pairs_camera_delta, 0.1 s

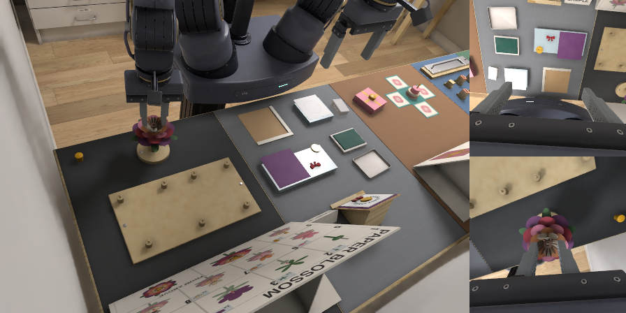R -180 -84 745, -19 60 78, -95 7 -29, 30. L 238 -210 704, -20 60 77, -86 27 -43, 110. Base. Camera 677, 20 -61 -77

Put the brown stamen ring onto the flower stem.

R: position x=-1 y=+2 z=+3 grip=-2 | L: position x=+0 y=+0 z=+0 | base forward=+0 left=+0 turn_left=+0.0
